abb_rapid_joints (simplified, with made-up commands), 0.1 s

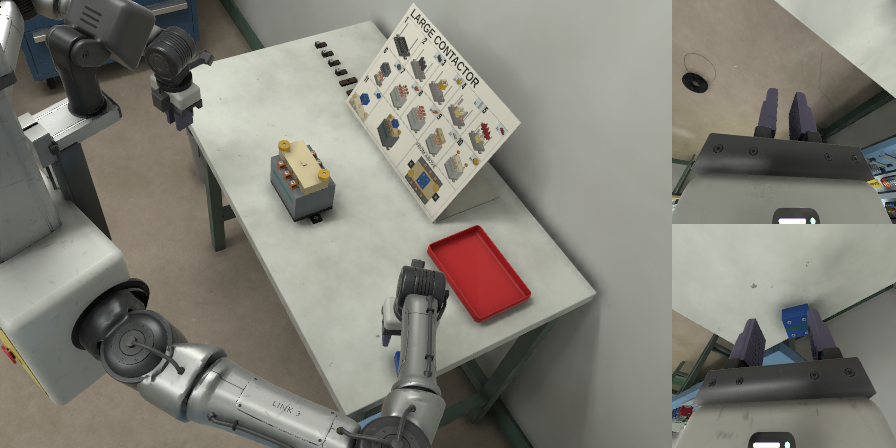R joints 105 75 -116 111 90 -78 -9, 441 -432 69, 0 0 -100, 69 -72 0, 54. L joints 114 48 -109 122 103 -81 72, 430 198 175, 0 0 -100, 2 -100 0, 18. Torso joints 232. Base. Camera -124 -655 1188, 48 35 -81, 69 -72 9
T_ROB_R: MoveAbsJ [105.5,75.2,-116.1,111.1,89.7,-77.9,-8.7], v10, fine, tool0;
T_ROB_R: g_MoveTo 53.8;
T_ROB_L: MoveAbsJ [113.9,47.8,-109.0,122.0,103.1,-81.0,71.8], v10, fine, tool0;
T_ROB_L: g_MoveTo 17.9;
Set_torso [231.8];
Set_base [0.0,0.0,0.0];

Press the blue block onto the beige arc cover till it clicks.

T_ROB_R: MoveAbsJ [104.5,78.0,-117.1,109.2,88.7,-76.5,-18.0], v300, fine, tool0;
T_ROB_L: MoveAbsJ [114.0,47.8,-109.0,121.9,103.1,-81.1,71.8], v10, fine, tool0;
Set_base [0.2,0.0,0.0];
